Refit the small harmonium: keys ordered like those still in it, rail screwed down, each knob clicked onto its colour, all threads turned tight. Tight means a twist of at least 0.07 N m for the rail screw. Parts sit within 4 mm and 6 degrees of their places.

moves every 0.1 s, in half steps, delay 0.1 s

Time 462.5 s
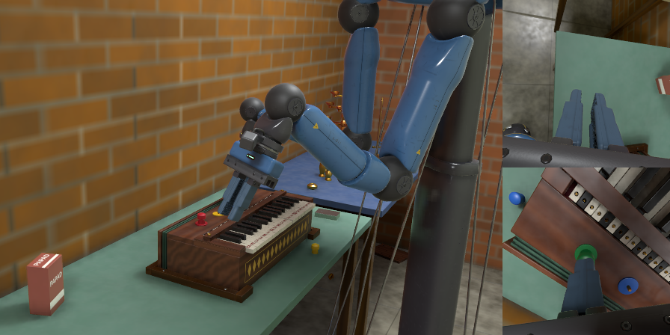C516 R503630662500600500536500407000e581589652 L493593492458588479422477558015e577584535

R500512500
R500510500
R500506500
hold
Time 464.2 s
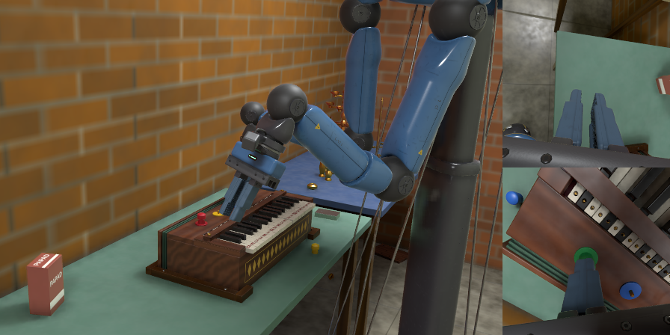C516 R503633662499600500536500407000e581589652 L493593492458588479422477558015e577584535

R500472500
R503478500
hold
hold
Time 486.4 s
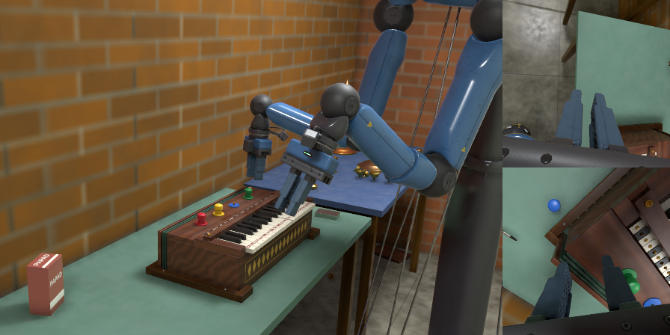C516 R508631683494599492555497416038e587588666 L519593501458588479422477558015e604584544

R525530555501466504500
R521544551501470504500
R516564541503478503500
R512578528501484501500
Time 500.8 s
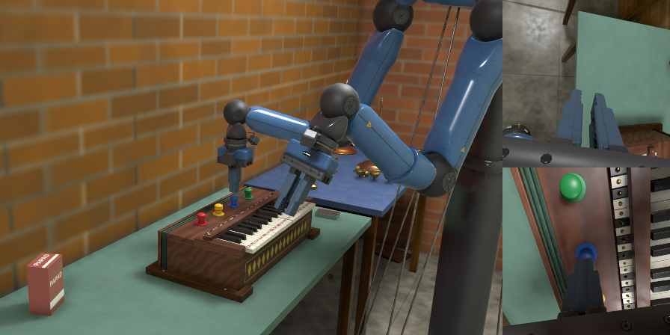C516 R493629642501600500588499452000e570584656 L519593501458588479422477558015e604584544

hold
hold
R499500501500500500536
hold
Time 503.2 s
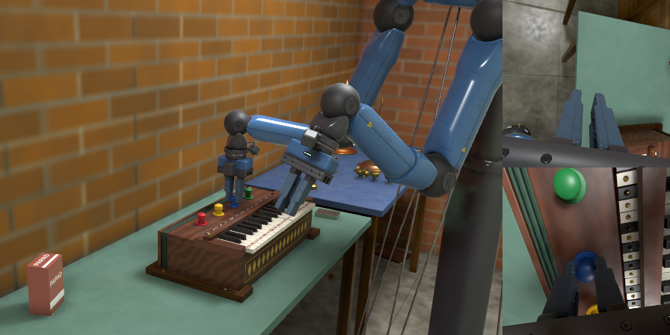C516 R493636642500600500588500452022e571584657 L519592501458588479422477558015e604584544

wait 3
R499498501
hold
R499496501
hold
hold
R499498501500500500514
R499500501
hold
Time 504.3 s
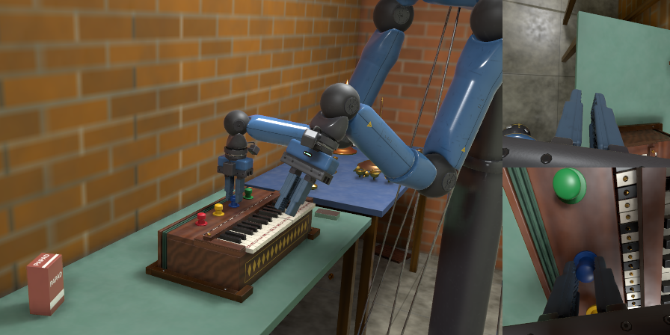C516 R493636642500600500588500452022e571584657 L519593501458588479422477558015e604584544

hold
hold
hold
hold
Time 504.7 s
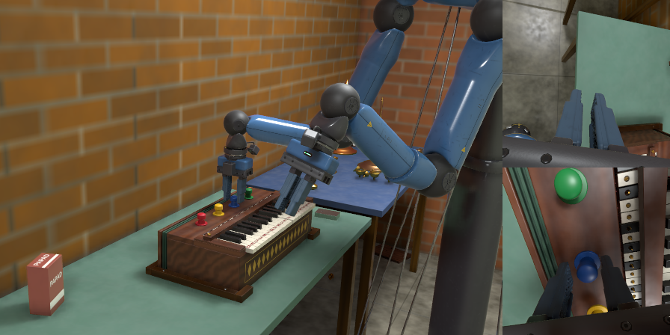C516 R492636642500600500588500452036e571584657 L519593501458588479422477558015e604584544

hold
hold
hold
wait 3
R503498500
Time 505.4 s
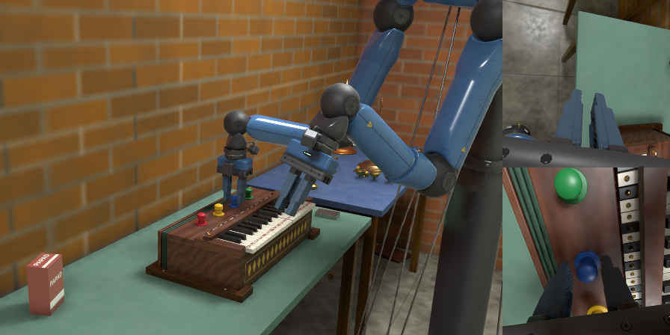C516 R492636642500600500588500452036e571584657 L519593501458588479422477558015e604584544

hold
hold
hold
R500488500 L500500500500500500540
R501476499 L500500500500500500540
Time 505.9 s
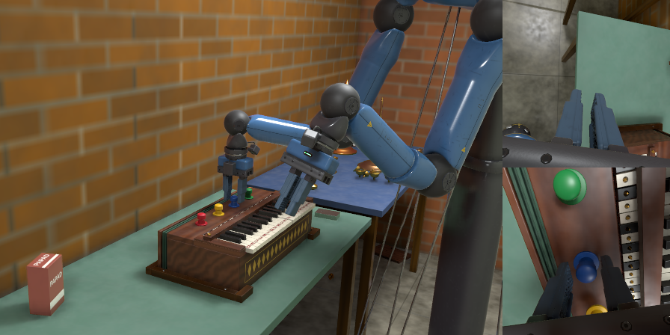C516 R493636642500600500588500452036e571584657 L519593501458588479422477558015e604584544

R511464491499500501500 L500498500500500500540
R525456483497500503534 L501498501500500500540
R548456468496500507500 L503498500500500500540
R566460455493500510500 L503500500500500500532
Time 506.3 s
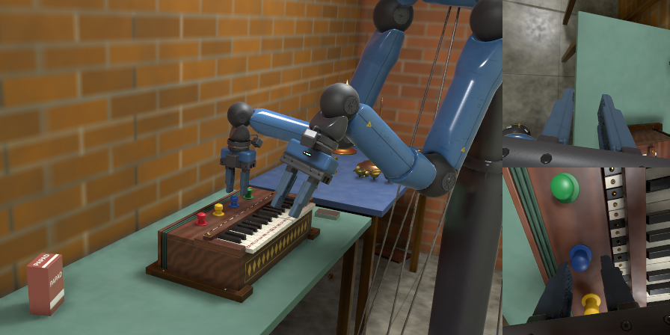C516 R495629640499600499588501452036e573585656 L519592501458588479422477558038e604584544

R576464448492500511500
R578466445492500511500
R583466444489500511500
R583466444489500511500
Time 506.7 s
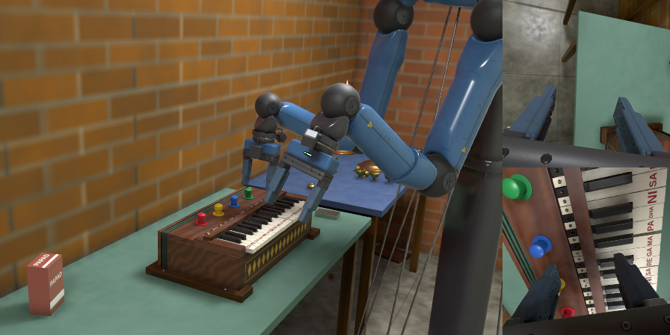C516 R511620629490599494588506452070e589588658 L520593501458588479422477558070e604584544

R580466444490500510500
R576466445490500510500
R563472455492500509500
R546482467494498506500
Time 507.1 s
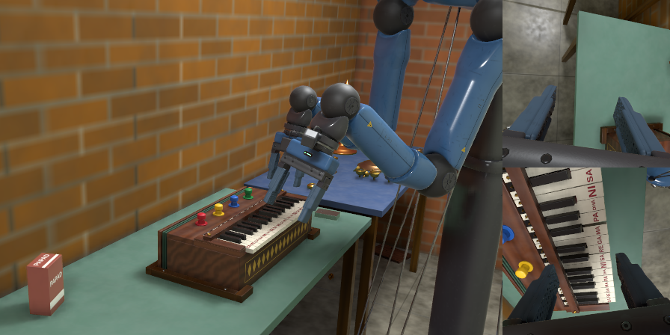C516 R527614618482597487587510451070e602590662 L519593501458588479422477558070e604584544

R525490483
R507498496497500500500
hold
hold
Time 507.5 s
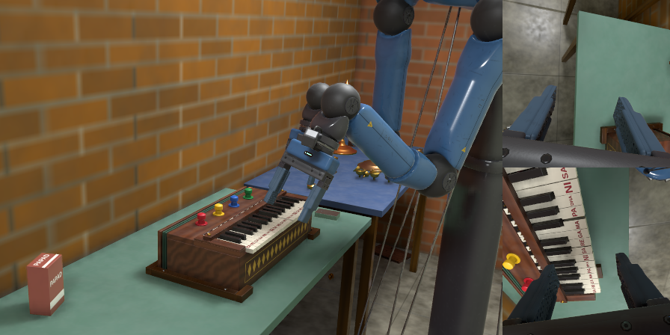C516 R535610612478596484587512451070e605589665 L520593501458588479422477558070e604584544

hold
hold
hold
L501498501
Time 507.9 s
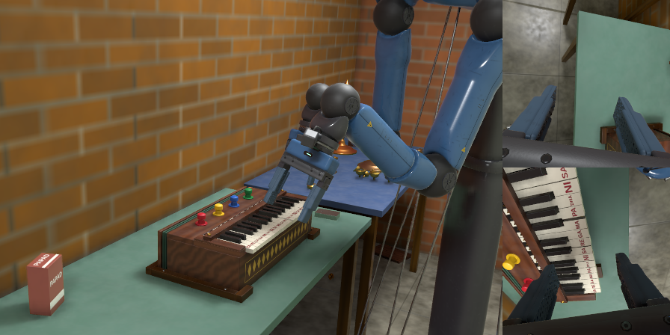C516 R535610612478596483587512451070e606589665 L519593501458588479422477558070e604584544

hold
hold
hold
L501500499
hold
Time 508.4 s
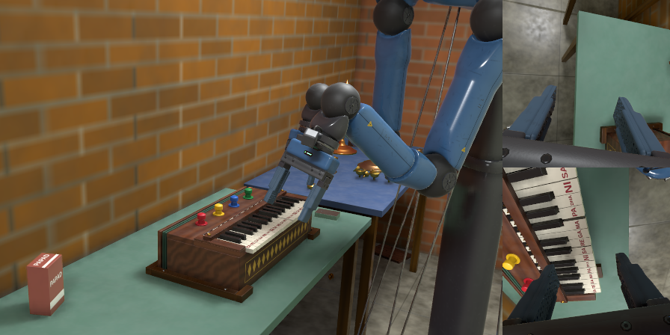C516 R535610612478596483587512451070e606589665 L520592501458588479422477558070e604584544

hold
hold
hold
hold
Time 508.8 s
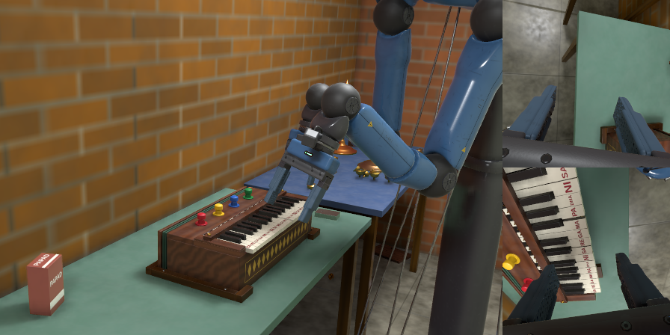C516 R535610612478596483587512451070e606589665 L520592501458588479422477558070e604584544

hold
hold
hold
hold
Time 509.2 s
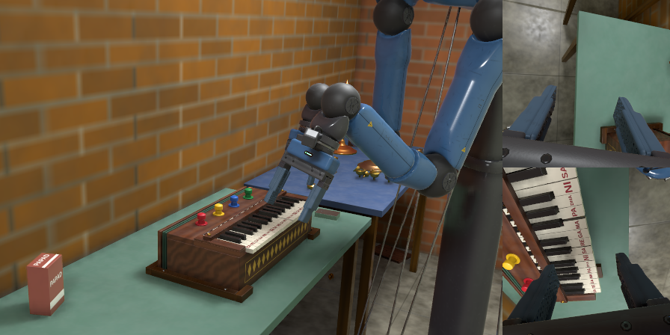C516 R535610612478596483587512451070e606589665 L520592501458588479422477558070e604584544

done
